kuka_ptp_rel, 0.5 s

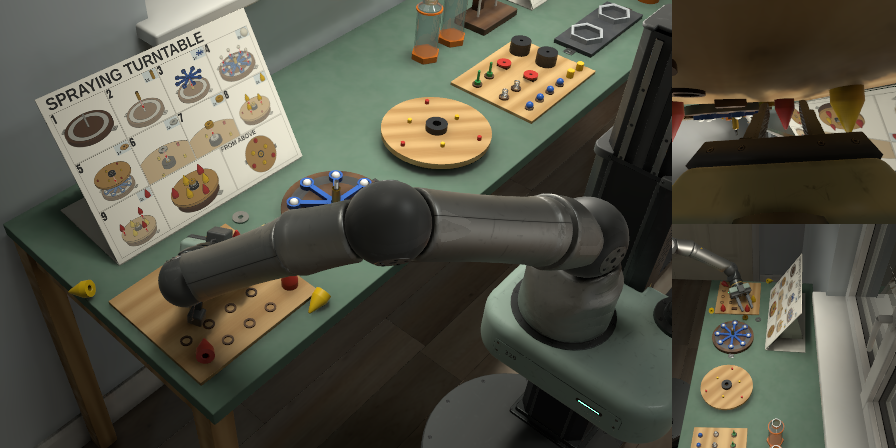R joints 16 59 -40 89 -27 63 -57, 302 -480 25, -76 -41 -50, 48 -88 0, 42. Torso joints 356. Camera 882 282 978, -53 -49 -69, -68 73 1

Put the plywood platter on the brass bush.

PTP_REL {A1 -0.54, A2 -3.94, A3 -1.04, A4 1.05, A5 -1.01, A6 1.32, A7 -1.82}
GRIP(62.3)
